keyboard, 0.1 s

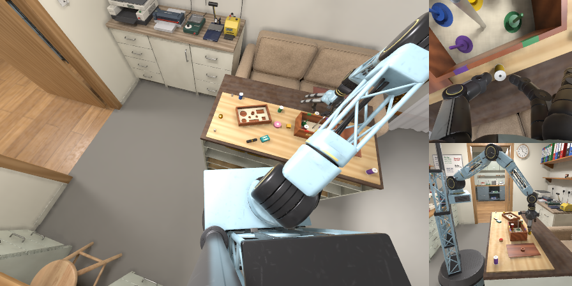R 691 872 647, -5 100 4, -74 -7 67, 35, tips 0 -30 176, 30 125 157, 0 28 178, -30 124 157. Camera 951, 0 90 43, 100 0 0

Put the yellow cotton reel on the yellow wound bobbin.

> f4 x10 thumb 0 2 0 middle 0 -2 0
